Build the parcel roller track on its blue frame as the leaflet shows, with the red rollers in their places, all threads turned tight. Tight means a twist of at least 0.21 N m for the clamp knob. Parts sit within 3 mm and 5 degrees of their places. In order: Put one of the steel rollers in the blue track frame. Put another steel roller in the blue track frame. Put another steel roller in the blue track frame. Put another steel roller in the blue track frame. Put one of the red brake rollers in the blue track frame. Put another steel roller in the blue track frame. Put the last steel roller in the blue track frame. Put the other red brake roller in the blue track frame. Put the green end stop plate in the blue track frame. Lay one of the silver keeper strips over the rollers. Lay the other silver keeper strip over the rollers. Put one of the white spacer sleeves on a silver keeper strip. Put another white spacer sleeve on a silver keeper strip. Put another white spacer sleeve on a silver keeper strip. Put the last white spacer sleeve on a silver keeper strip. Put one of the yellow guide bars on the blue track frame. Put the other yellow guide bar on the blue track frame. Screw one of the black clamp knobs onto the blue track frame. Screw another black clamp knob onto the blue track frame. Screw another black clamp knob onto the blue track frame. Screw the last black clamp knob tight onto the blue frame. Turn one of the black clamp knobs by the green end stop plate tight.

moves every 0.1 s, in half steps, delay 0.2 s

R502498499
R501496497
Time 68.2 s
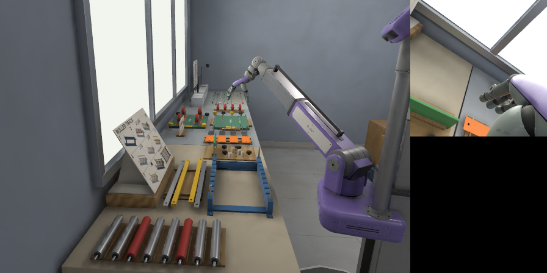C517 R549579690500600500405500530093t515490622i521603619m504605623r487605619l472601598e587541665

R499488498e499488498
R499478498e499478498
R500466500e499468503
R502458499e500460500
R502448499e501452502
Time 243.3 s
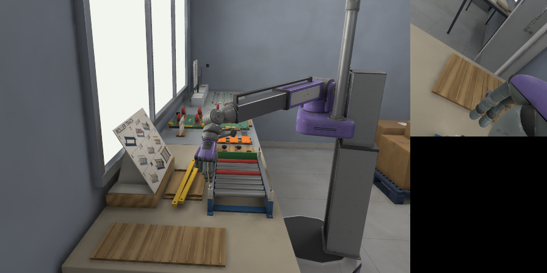C517 R506623518504600496470497405029t514526621i524570623m506570623r492532578l482532570e528572565

Rt501499501i500501500m500501500
Rt500492502i500509500m500505501r499500503l500500502
Rt500481502i499521499m500516502r498510524l500502511
Rt500474501i498528497m499525502r495536542l494521530
Rt501475499i498524496m498525500r495562538l489550532
Rt501481498m498520498r497559519l490563517
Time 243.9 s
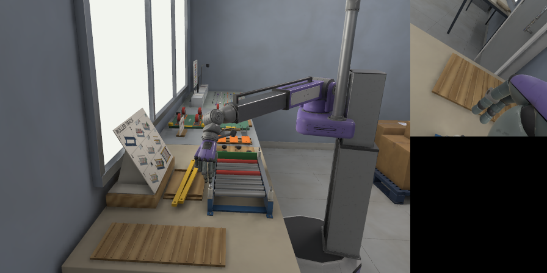C517 R506623518504600496470497405054t514513624i523584623m506580624r492536592l482533577e528572565

Rr501536502l495544502
Rr501518496l501520495
Rr501509497l501509496
Rm500501500l500507497 B501497500
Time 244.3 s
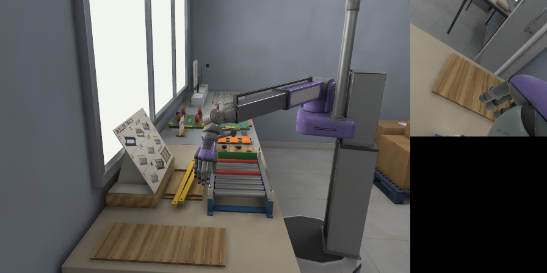C517 R506623518504600496470497405093t515491622i521603619m504604623r487598621l471594602e528572565

B504485500
Rl500502499 B507472500
B509465501
B508469501
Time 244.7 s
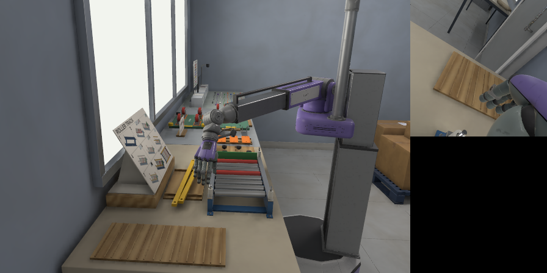C517 R506623522504600496470498405093t515490622i521603619m504605623r487605619l471601599e528572568

B504483500
hold
hold
hold
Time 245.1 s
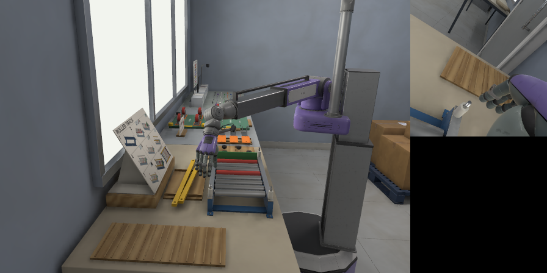C517 R507623534504600496470497405093t515490622i521603619m504605623r487606619l472601598e529572579

hold
hold
hold
hold
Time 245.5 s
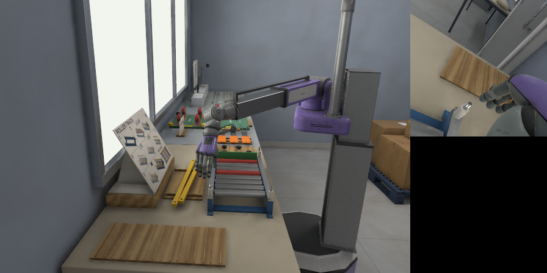C517 R507623533504600496470497405093t515490622i521603619m504605623r487606619l472601598e529572579

R498500507500506500500t500503500i500498501m500497500r500496500l500498501
R497502514500512500500t500507500i500495502m500494500r500492500l500496502
R492504524502520499500t500510500i500492502m500491500r500490500l500494503
R488508530502526499500t500511500i500490503m500489500r500490500l500494503
R484510538503534501500t500511500i500490502m500489500r500490500
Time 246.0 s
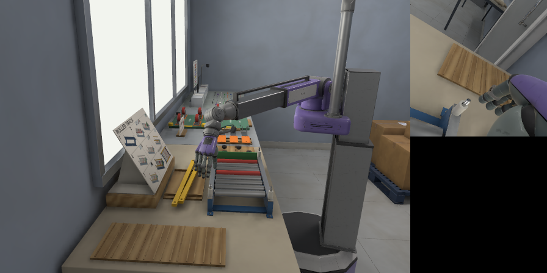C517 R507623535504600496465497406091t515495622i521600620m504601623r488600619l472599600e530572580

R483514545503540501500t499511500i500493501m500489500r500489500l500495502
R480514548503542501500t499510500i500492501m500489500r500489500l501494503
R480514548503544501500t500508500i500491500m500489500r500489500l501494502
R480514548503544501500t500506500i500490500m500489500r500489500l500494502
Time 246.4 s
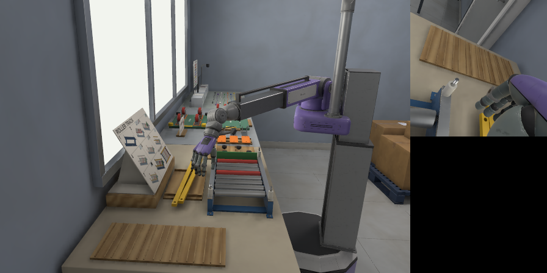C517 R503626542503600497444499417065t515508622i521588623m504587623r488587619l472592603e533574585

R481514546503544501500t500505500i500489500m500489500r500489500l500493502
R479516546504544500500t500505500i500489500m500489500r500489500l500494502
R481516546504544500500t500506500i500489500m500495500r500495500l500493502
R481514547503544501500t500507500i500495500m500495500r500496500l500492502
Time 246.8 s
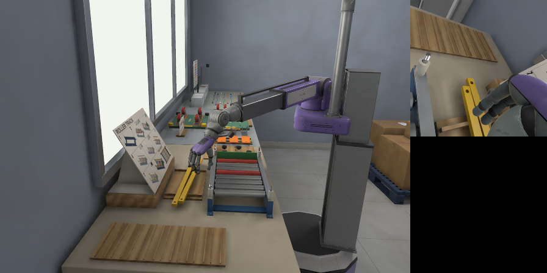C517 R499630552502600497421500439044t515516622i521576623m504573623r488573619l472584606e536576589

R480514548503544501500t500507500i500496500l500490501
R480514548503544501500l500495501
R480516548503544501500t500505500l500495500
R481516547503544501500t500502500m500499500l500496500
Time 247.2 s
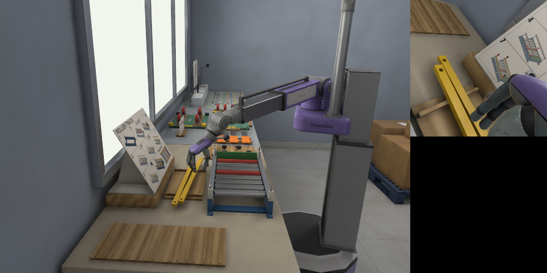C517 R494633561502600498406501465029t515524622i521568623m504567623r488567619l472573608e538579591

R481516546503544501500t500506498i500496499m500498499
R481514546503544501500t500502500i499500500m500500499
R482514543503540501500i500501500m500501500
R485516535503532501500
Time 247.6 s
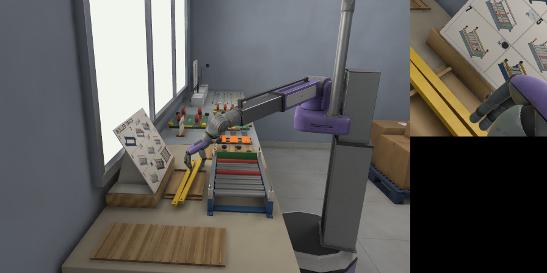C517 R490637570501600498400501495022t515528621i521565623m504566623r488567619l472569608e537582592

R488520526503524501500
R495520515
R500518506502504499500
R503510501
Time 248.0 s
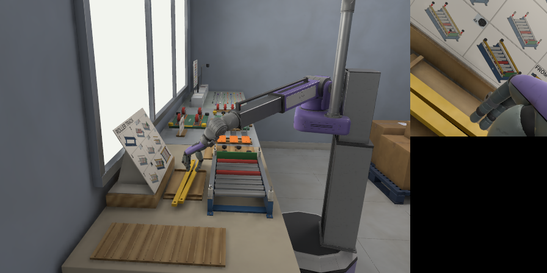C517 R487641577500600499401500516024t515528622i521567623m504567623r488567619l472569608e535585592

hold
hold
hold
R500510504
R500522504
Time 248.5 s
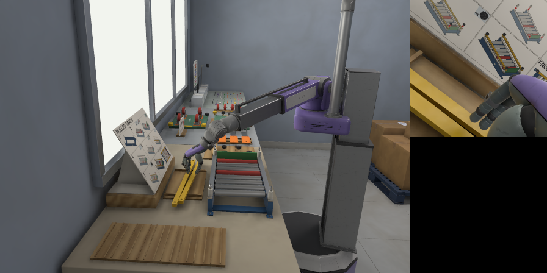C517 R487643577500600500401500517024t515528622i521567623m504567623r488567619l472569608e535588592

R500528504
R501524502501500502500
R503518501
R503510501
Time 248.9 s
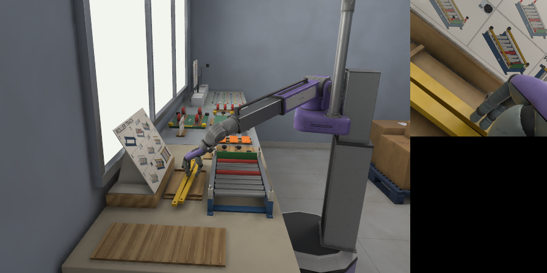C517 R487647578500600500401500517024t515528622i521567623m504567623r488567619l472569608e534591592

hold
hold
R504506500i500499500
R507506502499498498500
R509506501499496498500
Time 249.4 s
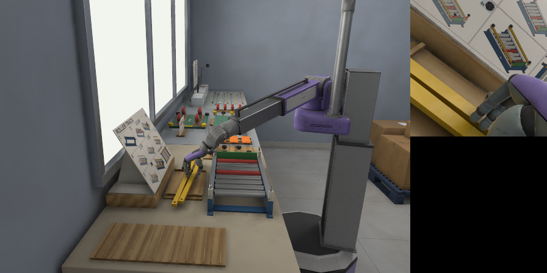C517 R487648578499600500401499517024t515528622i521567623m504566623r488567619l472569608e535593592

Ri499498500
R506508500i499496500
R504504500
R503492501i500494499
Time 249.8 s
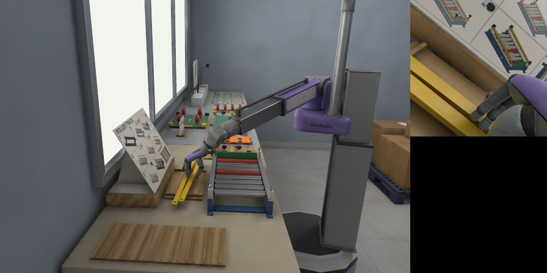C517 R488648577498600500401498515025t515528622i521570623m504567623r488567619l472569608e536593593

R497476503i500496500
R482464503495498498500i500497499
R468462501489498500500i500501500
R460476500485498501500
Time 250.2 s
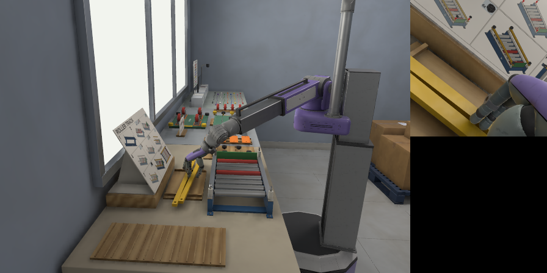C517 R488647577499600500401499515023t515528622i521565623m504567623r488567619l472569608e536592593

R460488500486498503500
R473496502490500502500
hold
hold
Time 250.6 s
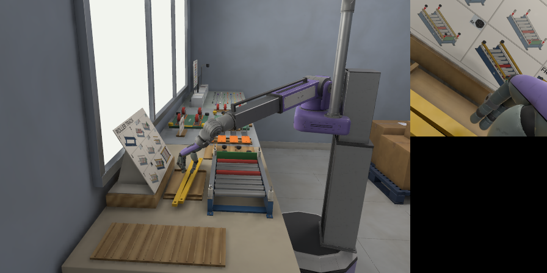C517 R480642577499600492401500513023t515528622i521566623m504567623r488567619l472569608e529588596

hold
hold
R520498501506502500500
R535500502513504500500
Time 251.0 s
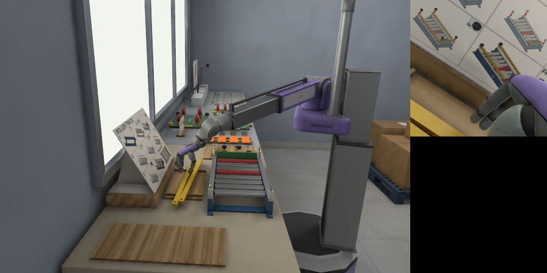C517 R479642577499599490401500514023t515528622i521566623m504567623r488567619l472569608e528588597

R543500501515504499500
R537502503512504498500
R524500502508502499500
hold
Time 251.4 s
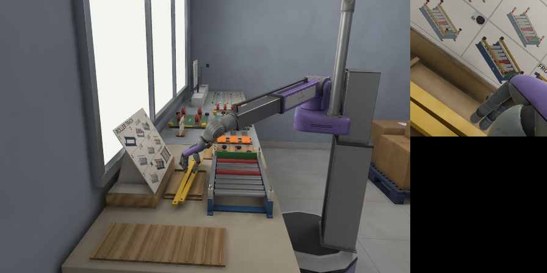C517 R485642577499600497401499516023t515528622i521566623m504567623r488567619l472569608e533588594

R503498501502500499500
hold
hold
R501510502
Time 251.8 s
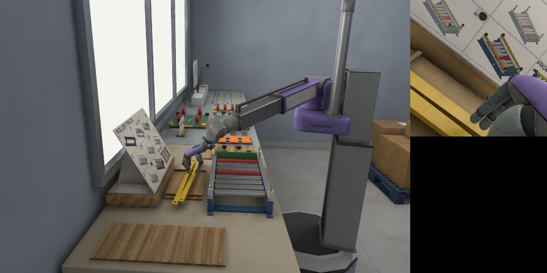C517 R487643577499600500401499517023t515528622i521566623m504567623r488567619l472569608e535588592

R501524502499500498500
R501528502
R501524504
R501516504
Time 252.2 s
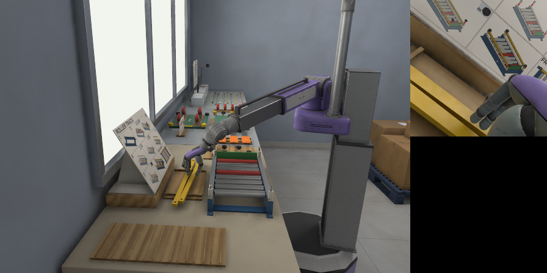C517 R487646577500600500401500517023t515528622i521566623m504567623r488567619l472569608e535590592

R501510502
hold
R503508501i501501500
R506508500
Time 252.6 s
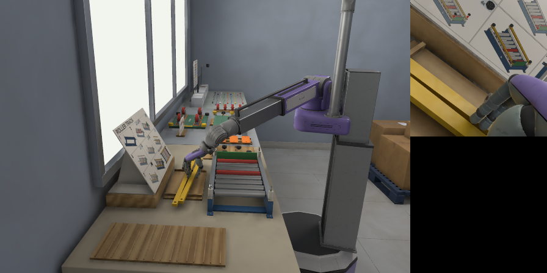C517 R487648578500600500401500516023t515528622i521566623m504567623r488567619l472569608e535593592

R511508500499498498500i501502500
R511508500499496498500
R510508498
R508508499501498497500i500497500
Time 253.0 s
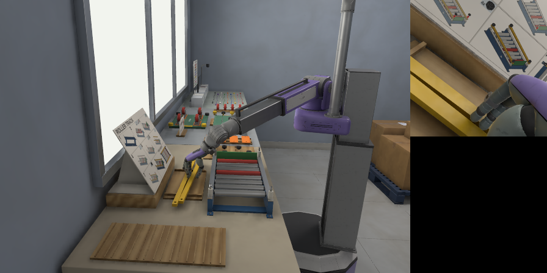C517 R488648578499600500401499516025t515528622i521569623m504567623r488567619l472569608e535593592

R506504500i500496500
R502492499i500496500
R494474502i500498500
R481462501494500500500
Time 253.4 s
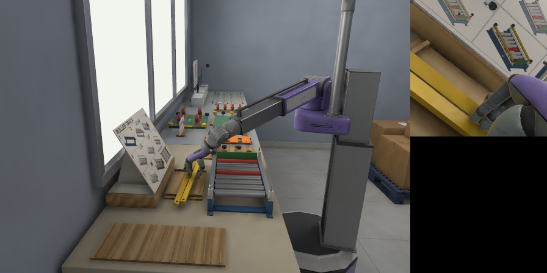C517 R489648577499600500401499515024t515528622i521567623m504566622r488567619l472569608e537593592

R467462502487498500500i500501500
R456476502485498501500i500501500
R456490502486498503500
R472496500
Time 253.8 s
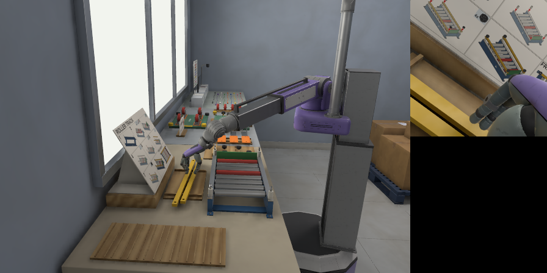C517 R484642577500600495401501514023t515528622i521566623m504567623r488567619l472569608e533588594

R490498502496500501500
hold
R503498501
hold
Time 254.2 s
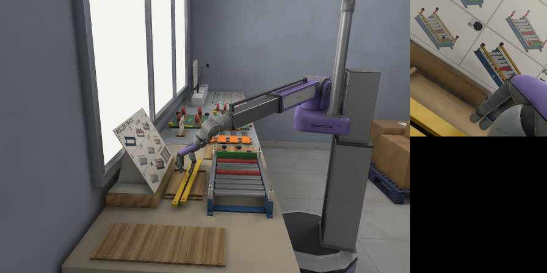C517 R479642577499600490401500513023t515528622i521566623m504567623r488567619l472569608e528588596

hold
R518498502504500492500
R533498503510500486500
R539498502513500482500
R535498502511500485500
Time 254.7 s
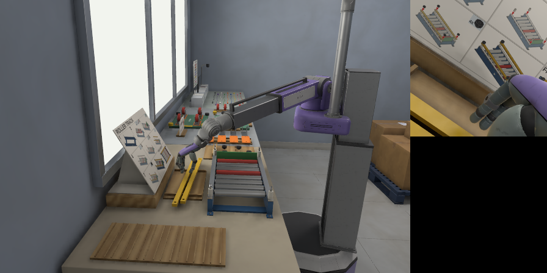C517 R481642577502600492401503514023t515528622i521566623m504567623r488567619l472569608e528588596

R522498502507500491500
R511498502
hold
hold
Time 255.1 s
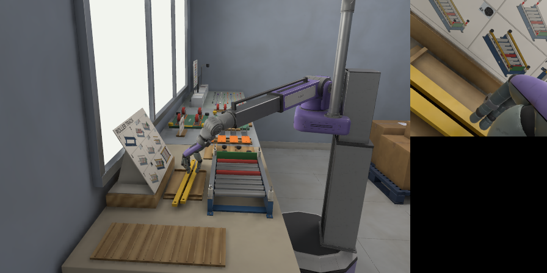C517 R487642577510599498402510514023t515528622i521566623m504567623r488567619l472569608e530585593

hold
R501510502
R499524503
R499530503
R501526502
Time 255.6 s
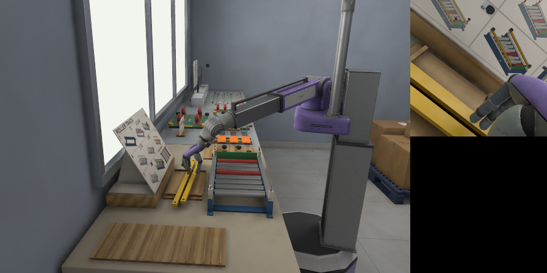C517 R487644577510599499402510514023t515528622i521566623m504567623r488567619l472569608e530586593

R503516501
R503510501
R503510501i500501500
hold
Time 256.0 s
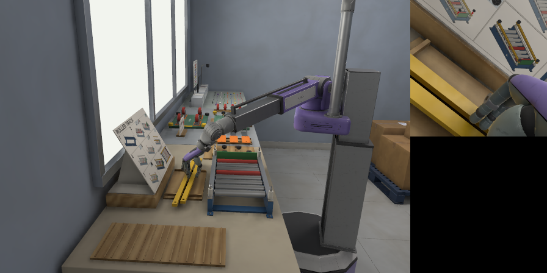C517 R487648577510600498401510514023t515528622i521566623m504567623r488567619l472569608e530590593

R505510502i500503500
R505502502499498498500
R507498502
R507496502500496500500
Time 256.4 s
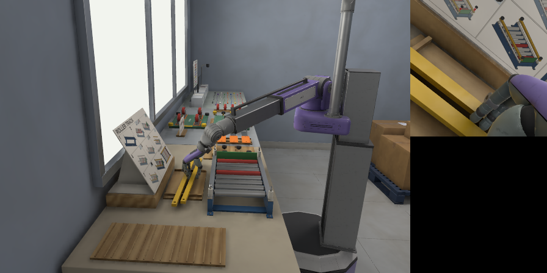C517 R488650577510599499402510514024t515528622i521567623m504566623r488567619l472569608e530592593

Ri500499500
R503494501
R500482500
R496468501
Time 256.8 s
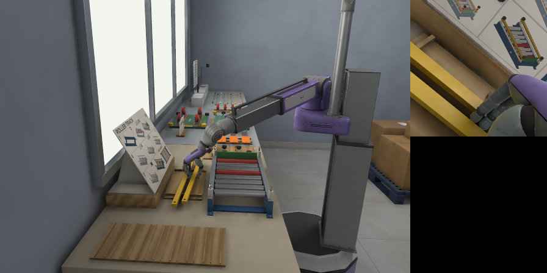C517 R488649577510599499401511512024t515528622i521567623m504567623r488567619l472569608e531591594

R484462502496502506500
R468466501490502512500
R460478500487502516500
R461490499487502516500
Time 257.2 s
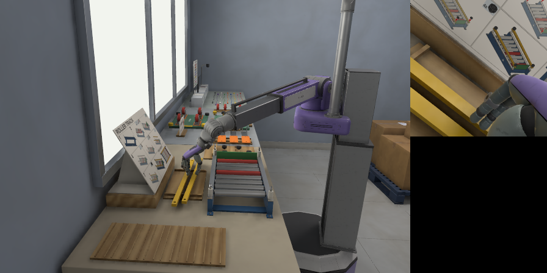C517 R486644577508600497401508512024t515528622i521566623m504567623r488567619l472569608e530588594

R476496498492502512500
hold
hold
R501498502
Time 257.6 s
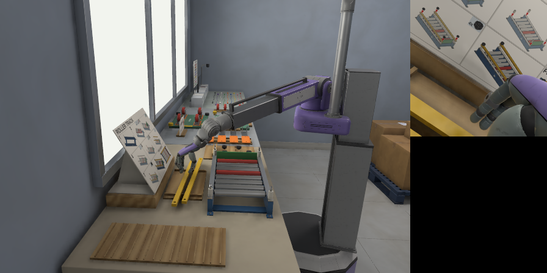C517 R479642577499599490401501513024t515528622i521566623m504567623r488567619l472569608e528588597

R501498502
R499506503
R497518503
R494526502500498500500
R496528501
